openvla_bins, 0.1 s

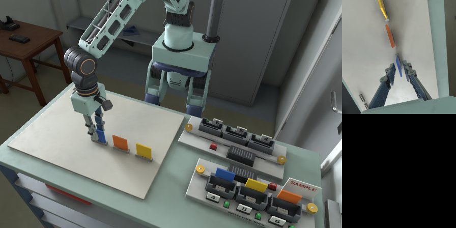R -259 59 874, -5 72 70, -36 64 -68, 27. Base. Camera 1616, 5 -72 -70

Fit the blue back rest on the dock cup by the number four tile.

128 128 128 128 128 128 0 128 128 128
